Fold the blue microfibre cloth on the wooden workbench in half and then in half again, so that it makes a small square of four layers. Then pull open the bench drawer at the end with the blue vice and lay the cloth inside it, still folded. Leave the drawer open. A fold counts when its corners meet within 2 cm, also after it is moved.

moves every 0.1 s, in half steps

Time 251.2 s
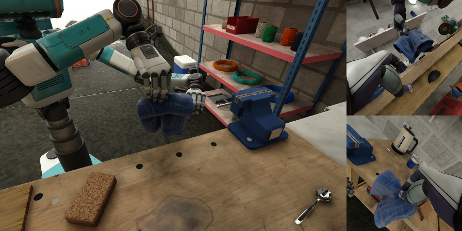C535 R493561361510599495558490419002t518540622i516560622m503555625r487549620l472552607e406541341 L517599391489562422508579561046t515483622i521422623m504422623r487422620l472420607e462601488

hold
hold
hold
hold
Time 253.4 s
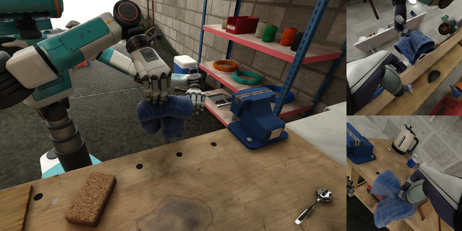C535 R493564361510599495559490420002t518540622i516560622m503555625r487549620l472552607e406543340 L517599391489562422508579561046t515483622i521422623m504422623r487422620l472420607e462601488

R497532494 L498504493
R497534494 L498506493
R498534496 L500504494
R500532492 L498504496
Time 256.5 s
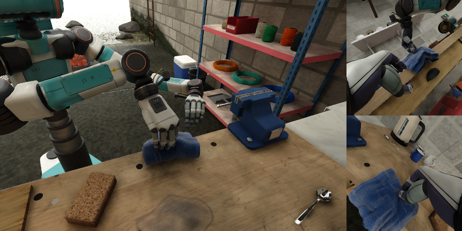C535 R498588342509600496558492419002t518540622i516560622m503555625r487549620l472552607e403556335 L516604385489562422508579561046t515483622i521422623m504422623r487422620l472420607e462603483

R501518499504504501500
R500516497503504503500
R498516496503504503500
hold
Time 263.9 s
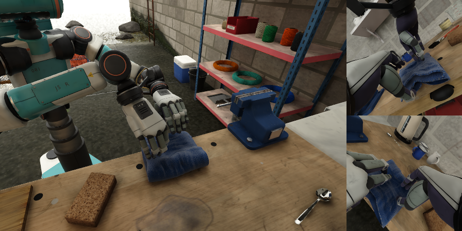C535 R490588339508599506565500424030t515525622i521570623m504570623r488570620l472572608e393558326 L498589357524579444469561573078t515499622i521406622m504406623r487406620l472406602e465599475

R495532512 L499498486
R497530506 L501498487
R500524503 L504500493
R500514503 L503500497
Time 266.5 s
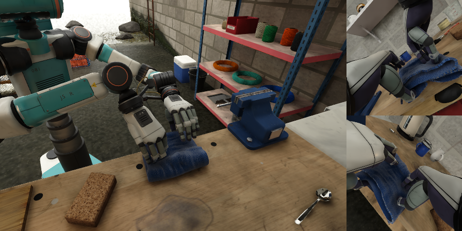C535 R489594341508599507565500424030t515525622i521570623m504570622r488570620l472572608e393562326 L506592353520579442473561574078t515499622i521406622m504406623r487406620l472406602e468594473

Rr499501500
hold
Rt500499500 L499500499
L498500496
L501500493
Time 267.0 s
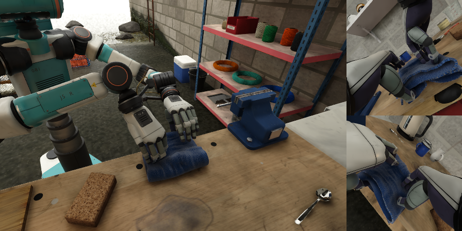C535 R489594341508599507565500424029t515525622i521570623m504570623r487571620l472572608e393562326 L506592352520579442473561574078t515499622i521406622m504406623r487406620l472406602e468595473

Rm500502500 L503500494
Rr500500499 L501500496
L501500496
L504500496
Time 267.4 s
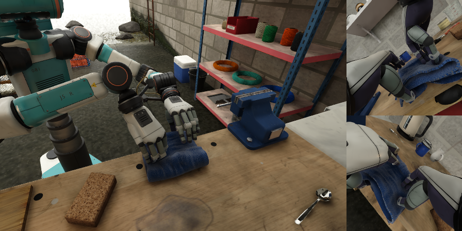C535 R489594341508599507565500424030t515525622i521570623m504570623r487571619l472572608e393562326 L506592351520579442473561575078t515499622i521406622m504406623r487406620l472406602e468594471

L503498497
Rt501498500 L501498496
Rr501500500
L501500496
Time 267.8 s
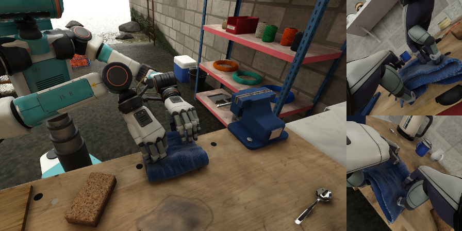C535 R489594341508599507565500424030t515525622i521570623m504570623r488571619l472572608e393562326 L507592351520579442473561575080t516501622i521406622m504406623r487406620l472406602e468594471

R500500500 L500500500t499498500
Ri501500500r500500501
Rm500501501 L500500500t499498500
L500500497t499498500
hold
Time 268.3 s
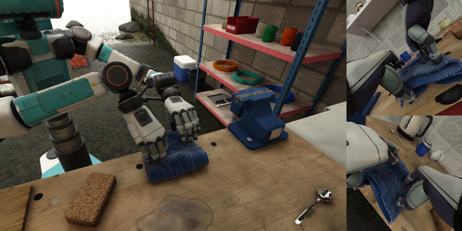C535 R489594341508599507565500424030t515525622i522570623m504570623r488570620l472572608e393562326 L507592351520579442473561575078t515499622i521406622m504406623r487406620l472406602e468594471

R500502500
Ri499500500
R499506499500498500500t500499501r499500500 L504500498
R497506497500496500500 L508500500
R497506497500494500500t499499501 L511500502
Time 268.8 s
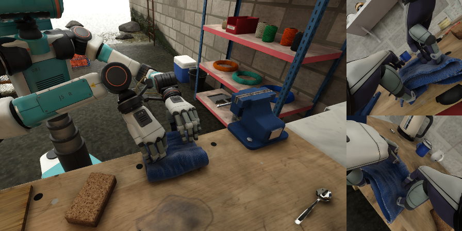C535 R489594341508599507567500425030t516525622i521570623m504570623r487570620l472572608e392562326 L507592351520579442473561575079t516500622i521406622m504406623r487406620l472406602e468594471

R498506496500494500500 L511500502t498497500
R497504494t498499500r500501500 L511500502
R497504494501496501500 L510502504t497497500
R497506494501494501500 L510502504
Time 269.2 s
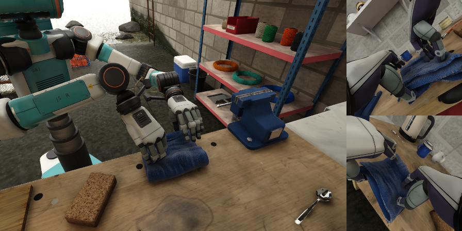C535 R489594340508599507569499427030t516525622i521570623m504570623r487570620l472572608e391562325 L509592352520579442473561575079t516500622i521406622m504406623r487406620l472406602e468593471

R497506494500496500500 L510502501
R496504496499496501500t498499500 L510502501t497497500
R496506496499496501500 L511502502
R497506494501496501500 L511502502
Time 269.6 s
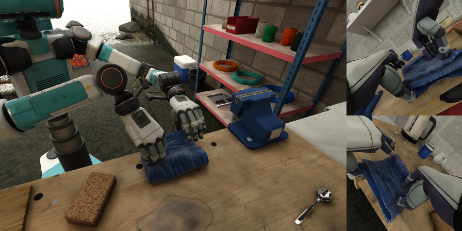C535 R488594340508599507572499430030t515525622i521570623m504570623r487570620l472572608e390562324 L511592353520579442473561575078t516499622i521406622m504406623r487406620l472406602e469592472

R497506494501496501500 L509502502
Rt498499500m499501500 Lt496497500
Lt496497500
hold
Rm500501500
Ri501500500 L506502500
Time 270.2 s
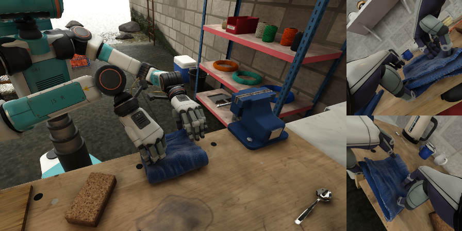C535 R488594340507599508573500432030t515525622i521570623m503570623r487570620l472572608e390562323 L512592353520579442473561575078t516499622i521406622m504406623r487406620l472406602e469592472

L507504501t496497500
Rt498498500 L509504502
L510504504
Ri500501500r500501500 L509504502t495497500
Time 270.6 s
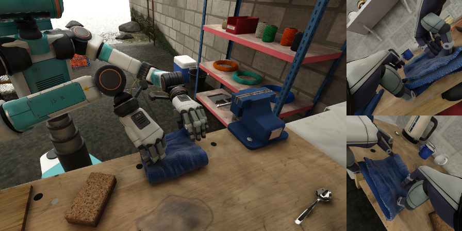C535 R488594340507599507573500432029t515525622i522570623m504570623r487570619l472572608e389562323 L513592354519579442473561575078t516499622i521406622m504406623r487406620l472406602e469592472

L507504501
R500504497i499501500 L502504504
R500504497 L498502511
L494500516t496497500
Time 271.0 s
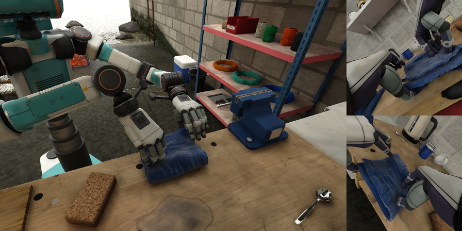C535 R488594339507599508573500432030t514525622i521570623m504570623r487570619l472572608e390562324 L513593355520579442473561575076t512497622i521406622m504406623r487406620l472406602e469592474

Rt499499500 L490498518t499499500
L488496522t503502500
Rm501501501 L490496523t504503500
Rt500499501 L491500525500502500500
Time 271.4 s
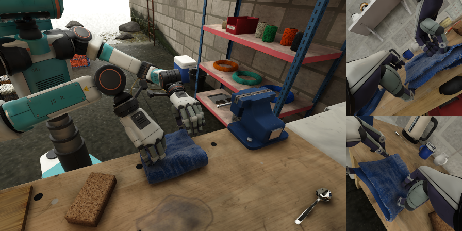C535 R488594339507599507573500432030t514525622i521570623m504570623r487570619l472572608e390562323 L511592360520579442473561574077t513498622i521406622m504406623r487406620l472406602e468593479

L494502527500504500500
Rr500502500 L500502533497512500500
Rt500499500 L506502538494520500500
L514502542493526499500
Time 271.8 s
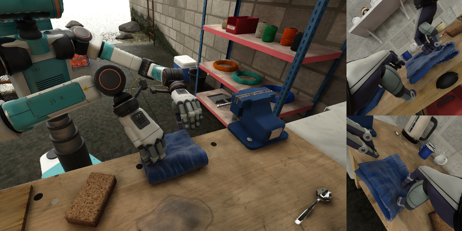C535 R488594339507599507573500432030t515525622i521570623m504570623r488571619l472572608e390562323 L511593367515578439480563575078t515499622i521406622m504406623r487406620l472406602e469590487

Rt500499500 L518502546490528499500
Rm500501500r500501500 L518502546490528499500
L515502543490530499500
Rm499501500 L512500535491526498500
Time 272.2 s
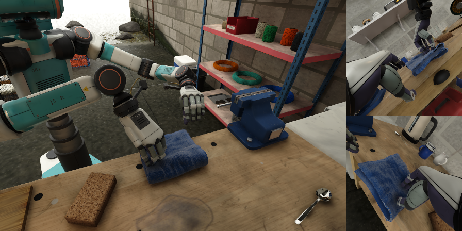C535 R488594339507599507573500432030t515525622i521570623m504570623r488571619l472572608e389562323 L514593377502573432497568573078t515499622i521406622m504406623r487406620l472406602e467593489

L508502524493518499500
Rt501500500 L505500512496510499500
Rr500500501
Ri500501501 L499500501
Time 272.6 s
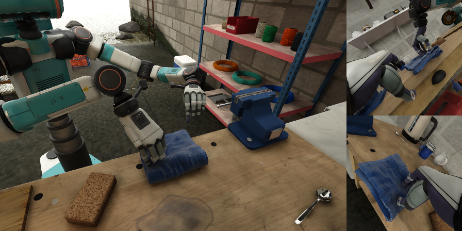C535 R488594339507599507573500432030t515525622i521570623m504570623r488571619l472572608e389562323 L515593380496570429504571570078t515499622i521406622m504406623r487406620l472406602e466595487

hold
hold
hold
L499506499496502502500
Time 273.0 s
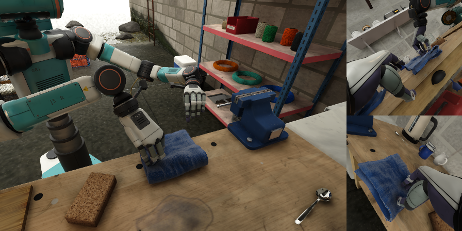C535 R488594339507599507573500432030t515525622i521570624m504570623r488571620l472572608e389562323 L515593380496570429504571570078t515499622i521406622m504406623r487406620l472406602e466595487

Ri501502500m500501501 L497512500493502502500
Ri501502499 L496524499486504501500
L493534499477508501500e478538483
L492540500475508504500
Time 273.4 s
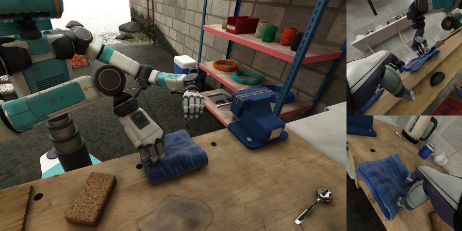C535 R488594339507599507573500432030t515525622i521570623m504570623r488571620l472572608e389562323 L514598380492562422506578562078t515499622i521406622m504406623r487406620l472406602e463601485

Ri500501499r500501499 L492536500476508503500
L493528499483506501500
L496518499489504501500
Rm500502500 L497508500
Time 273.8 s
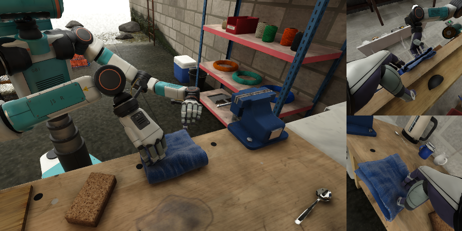C535 R488594339507599507573500432030t515525622i521571622m504570623r488571619l472572608e389562323 L512604380488550414507586550078t515499622i521406622m504406623r487406620l472406602e459607480

hold
Rt500500501i499500501
Rr499500501
L500498497
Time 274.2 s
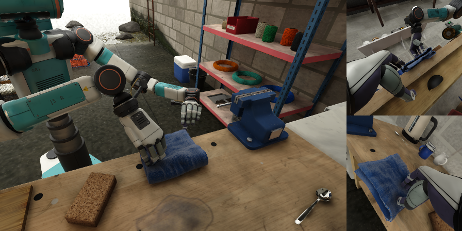C535 R488594339507599507573500432030t515525623i521571623m504570623r487571619l472572608e389562323 L512604380488550414507587549078t515499622i521406622m504406623r487406620l472406602e459607479

L495494488
L490488478
Rt500500499i500499500 L484484470
L480480463
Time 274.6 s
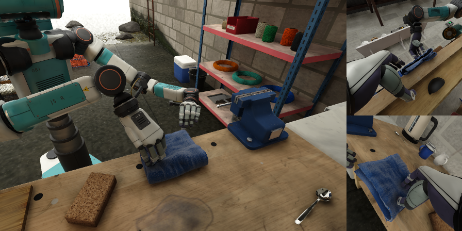C535 R488594339507599508573500432030t515525622i521570623m504570623r487570620l472572608e390562323 L510602374488550414507587550078t515499622i521406622m504406623r487406620l472406602e459607477

Rt500500499r500501500 L479478460
R500504500 L481480458
Rr501500500 L482482460e503496484
Ri501500500 L481480461e506494484
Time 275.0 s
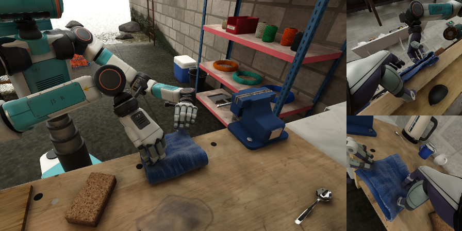C535 R488594339507599507573500432030t515525622i521570623m504570623r487571620l472572608e390562324 L505597365488550414507587550078t515499622i521406622m504406623r487406620l472406602e459607473

L485480465e505494483
R500504497m500501500 L490482472e503494484
L495482482e504492490
R500504500 L499480489
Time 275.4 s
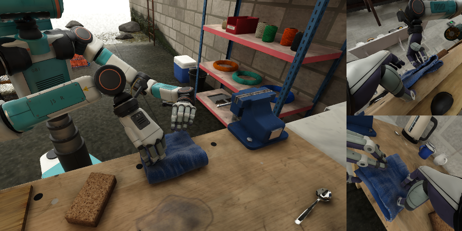C535 R488594339507599507573500432030t515525622i521570623m504570622r488570620l472572608e390562323 L504593360488550414507587550078t515499622i521406622m504406623r487406620l472406602e461605470

Rt500500501 L500482492
L500482494
Rm500501501 L500480497
Ri499500500 L500478497
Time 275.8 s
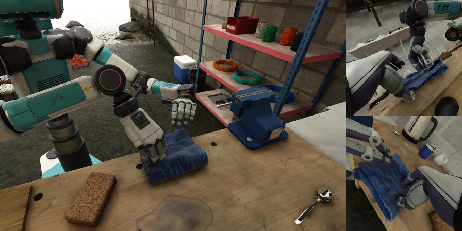C535 R488594339507599507573500432030t515525622i521570623m504570623r488570620l472572608e390562323 L503589358488550414507587550078t515499622i521406622m504406623r487406620l472406602e462604469

L500480497
Rr499500500 L503484497
hold
L500496500
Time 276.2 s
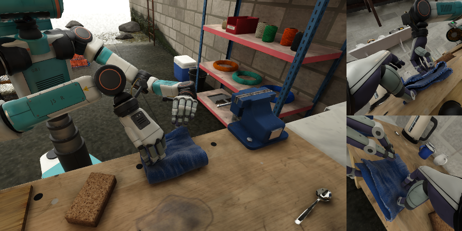C535 R488594339507599507573500432029t515525622i521570623m504570623r487570620l472572608e390562323 L504586358488550414507587550078t515499622i521406622m504406623r487406620l472406602e463602469

hold
Ri500501500
Rt500499499
Rm500502500r500501500 L504500504499494501500
L508500510497490500500
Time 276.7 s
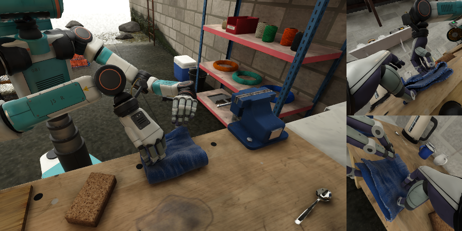C535 R488594339507599507573500432030t515525622i521570623m504570623r487570619l472572608e390562323 L504586358489550414506587549078t515499622i521406622m504406623r487406620l472406602e462603469

Rt501500500 L511502512497486500500
Ri501501501m500502501 L513502512497484500500
L515502511497482500500
Rr501500500 L516502509497482500500
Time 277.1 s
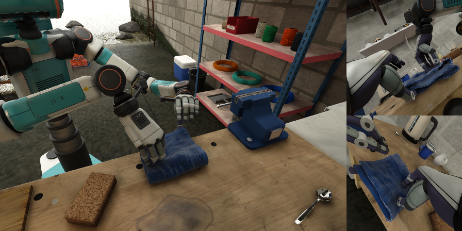C535 R488594339507599507573500432030t515525621i521570624m504570623r487571619l472572608e390562323 L507587361499548412500588548078t515499622i521406622m504406623r487406620l472406602e461605474

L515500508499484499500
Rt500500501 L510500507500488500500
Ri500501499 L506500503
hold
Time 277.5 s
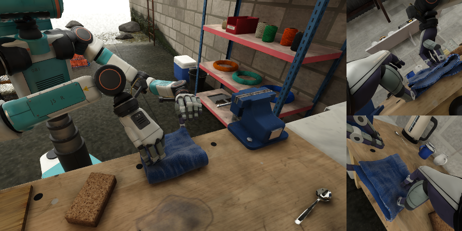C535 R488594339507599507573500432030t515525622i521570624m504570623r488571619l472572608e390562323 L510587362507547412496588547078t515499622i521406622m504406623r487406620l472406602e460606476

hold
Rm500501500
hold
Rt501499500r499501500 L500498497
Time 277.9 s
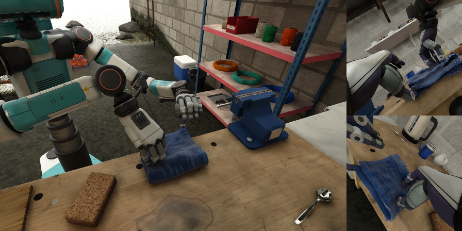C535 R488594339507599507573500432030t515525622i521570623m504570623r488570619l472572608e390562323 L510587362507547412496588547078t515499622i521406622m504406623r487406620l472406602e460606476

Ri499500500r499501500 L501498493
Rt500499500 L501498490
Rm500501501 L502500489e503496494
L504498490e504496493
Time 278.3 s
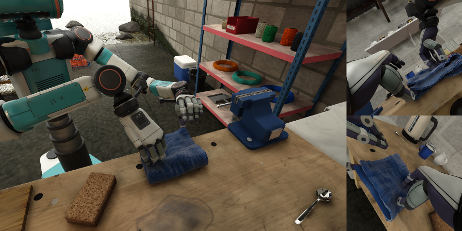C535 R488594339507599507573500432030t515525622i521570623m504570623r487571619l472572608e390562324 L510586360507547412496588547078t515499622i521406622m504406623r487406620l472406602e460606474

L504500490e502498491
L502500491e501498493
L503498494e501498493
L505498497e501498493
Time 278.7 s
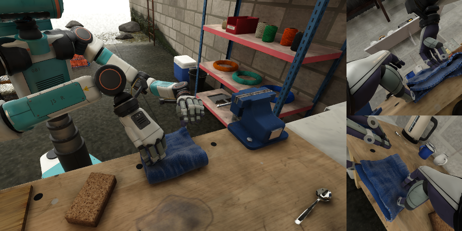C535 R488594339507599507573500432030t515525622i521570623m504570623r487571619l472572608e390562323 L511586358507547412496588547078t515499622i521406622m504406623r487406620l472406602e461605472

R499506499 L511498499e501496493
Ri501500500 L517500502e502496491
Ri501500501m500502500 L520500505e504496493
L522502509e503496494
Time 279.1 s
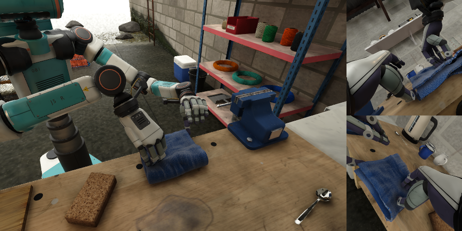C535 R488594339507599507573500432030t515525622i521570623m504570623r487571619l472572608e390563323 L515587358507547412496588547078t515499622i521406622m504406623r487406620l472406602e462604470

Rr501500500 L522500512e503494497
L516502515e506492503
L514506518503502500500
Rr500500501 L510510522506506500500
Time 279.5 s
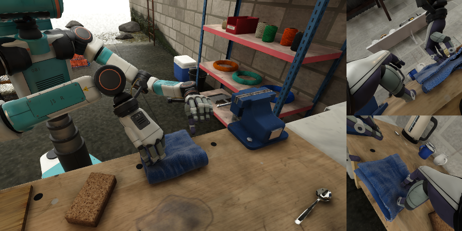C535 R488594339507599507573500432030t515525622i521570624m504570623r488571619l472572608e390562323 L519587362506548412496588548078t515499622i521406622m504406623r487406620l472406602e462603471

L504514525508508500500
Ri500501499 L497518527510506501500
L492520527510506501500
L488520522507506501500
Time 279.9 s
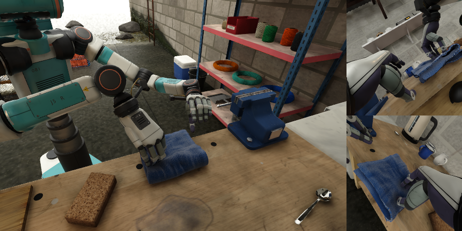C535 R488594339507599507573500432030t515525622i521570623m504570623r488570620l472572608e390562323 L518591367502554416499584554078t515499622i521406622m504406623r487406620l472406602e463602475

Rm499502501 L491514516504506501500
Ri499500500r499501500 L495506509
R500506500
R499504499r499501499 L501500499501500499500
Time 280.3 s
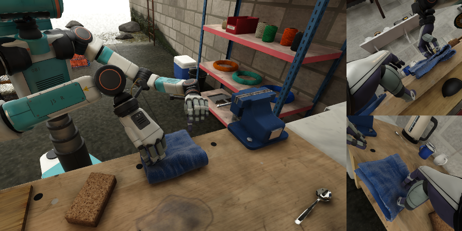C535 R488594340507599507573500432030t515525622i521570623m504570623r487571620l472572608e390562324 L517594370499555417500583555078t515499622i521406622m504406623r487406620l472406602e463602477

hold
R500502497
R499492499m500501500
R499478499
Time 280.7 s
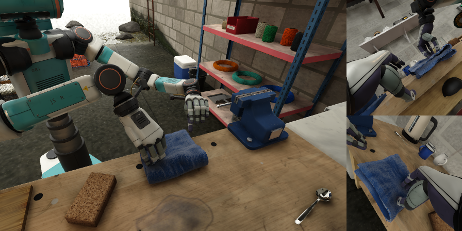C535 R488594339507599508573500432030t515525622i520570623m503570623r487571619l472572608e390562323 L517594370500556417500583556078t515499622i521406622m504406623r487406620l472406602e463602477

R497464503i501500500m501501500r501500500
R495456506m501500500
R485450514t500501500m500499500
R475450518m500499500e491472492
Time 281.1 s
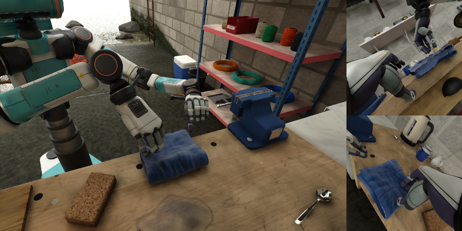C535 R486585341507599508573500432031t515525622i521570623m504571623r488571619l472572608e390558323 L517594370500556417500583556078t515499622i521406622m504406623r487406620l472406602e463602477

R475456518
R481468515
R489482509
hold
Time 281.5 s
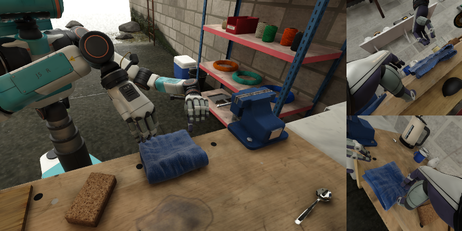C535 R482578344507599507573500432030t515525622i521570623m504570623r488571619l472572608e389554322 L517594370500556417500583556078t515499622i521406622m504406623r487406620l472406602e463602477

hold
hold
L494502495500496500500t500497500i500503501m500504500r500503500l500503501
L488506489500492500500t500493500i500507501m500507500r500506500l500506502
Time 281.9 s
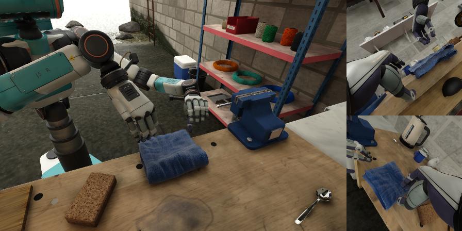C535 R482578344507599508573500432030t515525622i521570623m504570623r488571619l472572608e389554322 L516594369502556417499583556075t515498622i521407622m504408623r487407620l472407603e463602478

L481508485497490500500t500490500i500510501m500510500r500510500l500508503
L475508480497488500500t500489500i500511501m500511500r500511500
L472508477497486500500t500492500i500506500m500505500r500504500l500505502
L472506477499486499500t500496500i500501500m500501500r500504500l500502501
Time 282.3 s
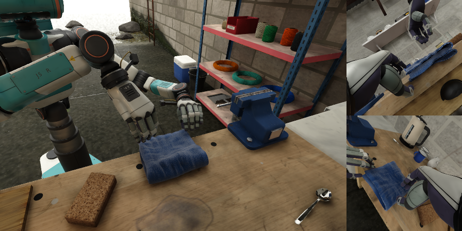C535 R482578344507599508573500432030t515525622i521570623m504570623r488571619l472572608e389554322 L512596364510555417493584554053t515487622i521418623m504418623r487417620l472415606e460606480

L478502483500488500500t501496500i500505500m500502500r500503500l500504501
L485498489500490500500t500506500i500501500m500502500r500501500l500501500
L494496495503496500500t500503500i500502500r500502500l500502500e514480515
L497492497507500501500t499500500e522468514
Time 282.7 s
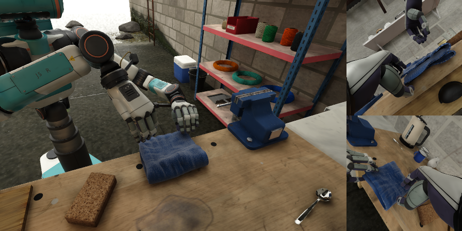C535 R482578344507599508573500432030t515525622i521570623m504570623r488571619l472572608e389554322 L509596362514556418490583555054t515489622i521420623m504419623r487419620l472417606e461605482

L500486497511500502500t501486498i500507500m500504499r500501500e526458513
L498484496513500504500t500499500i500499500m500501500e529452513
L500482497511500502500t500501500i500500499e530448511
L500486497513500501500t499504501i500496500l501502501e527450508
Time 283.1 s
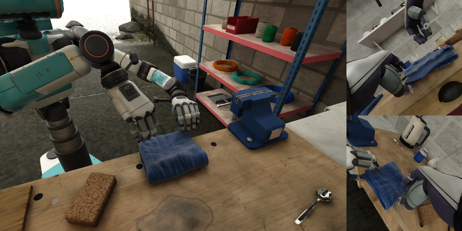C535 R482578344507599508573500432030t515525622i521570623m504570623r488571619l472572608e389554322 L509593361513564424489577563049t515485622i521421623m504421623r487420620l472418606e467595485

R497498497 L500484494513500501500t500501500m500499500
L500486494510500501500
L500492497504500501500l500499500
L500498500501500501500
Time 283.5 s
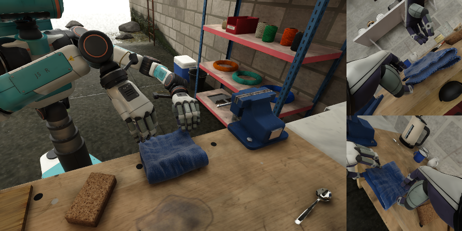C535 R482578343507599508573500432030t515525622i521570623m504570623r488571619l472572608e389554322 L509591361512568428488573567050t515485622i521419623m504420623r487420620l473419607e470587485

hold
R499498501 L499498501
L499498501t500499500m500502500r500502500l500502500
L499496499504500501500t500495500i500504500m500505500r500505500l500505501
L500496494507500501500l500504501
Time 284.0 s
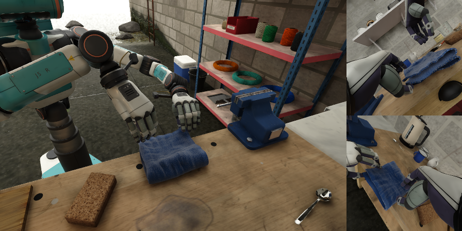C535 R482578344507599508573500432030t515525622i521570623m504570623r488571619l472572608e389554322 L509591361512569429488572568048t515484622i521420623m504422623r487421620l472420607e471586485

R500500500 L501496493507500501500m500505500r500505500l500501500
L500498494509500502500i500504500m500505500r500506500l500503500
L500496494507500501500i500506500m500505500r500506500l500505501
L500496494506500500500t500497500i500506500m500505500r500506500
